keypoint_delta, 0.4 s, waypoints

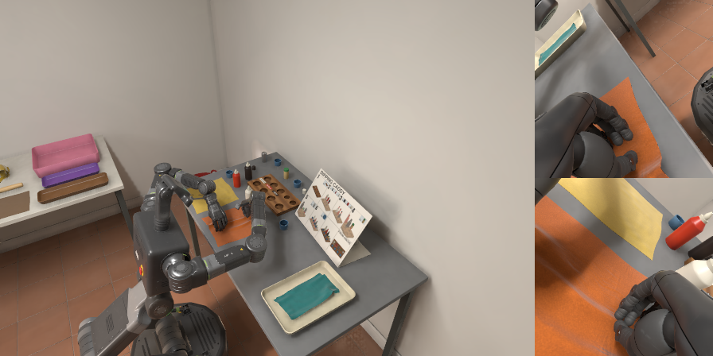R -140 1268 1418, 0 100 1, -48 -1 87, 0, tips 16 45 120, 20 60 124, 4 61 123, -13 60 122, -27 62 109. L -301 1267 1329, 1 100 -1, -49 2 87, 13, tips 15 -35 123, 21 -62 125, 4 -64 125, -13 -62 122, -27 -64 110. Base. Camera 1281, -1 58 81, 100 2 0

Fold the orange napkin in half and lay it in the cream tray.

R501502498499500502499500502t500502499i500496499m500499500r500498500l500498500 L500502501506499489493500512t501488496i500506499m500504499r500502500l500502500 B500500500
